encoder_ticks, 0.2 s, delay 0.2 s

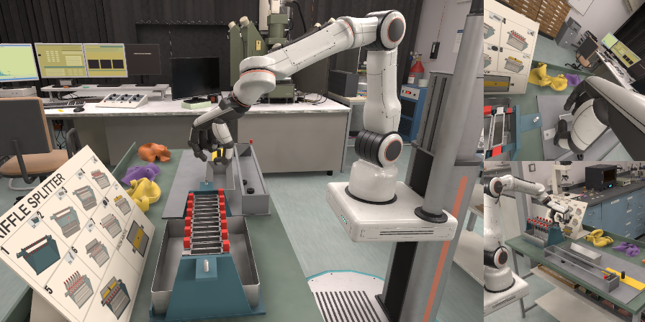R joints -23 4 107 -59 65 63, 608 115 187, 2 -2 -100, 80 -60 3, 14, tips 24 42 154, 25 91 157, 9 62 105, -14 58 94, -30 55 85. Torso joints 436. Base. Camera 555 970 509, -4 -94 -35, -100 4 1
1783,2094,3266,1379,2788,2760,14,24,42,154,25,91,157,9,62,105,-14,58,94,-30,55,85,436,0,0,2048

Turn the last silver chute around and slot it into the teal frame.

1825,2091,3269,1327,2914,2838,13,24,41,155,24,90,156,9,62,106,-14,58,93,-30,55,85,436,0,0,2048
